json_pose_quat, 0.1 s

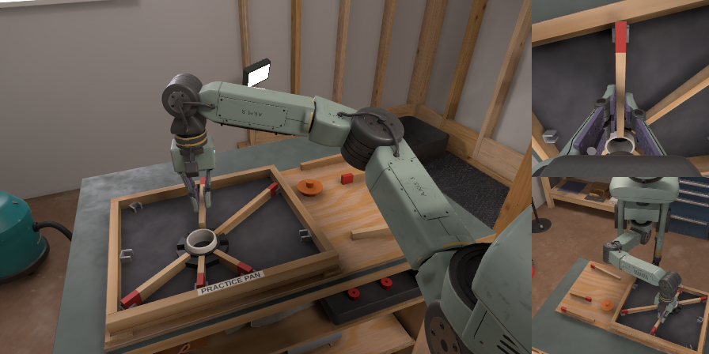R 773 149 72, 0 0 -100, -44 -90 0, 11. Base. Camera 157 365 545, 71 -45 -55, -55 -83 -3
{"arm": {"position": [0.773, 0.149, 0.072], "rotation": [0.001, 0.974, -0.226, -0.002], "gripper": 0.011}, "base": [0.000, 0.000, 0.000]}

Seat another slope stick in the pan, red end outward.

{"arm": {"position": [0.773, 0.149, 0.063], "rotation": [0.001, 0.974, -0.227, -0.002], "gripper": 0.000}}
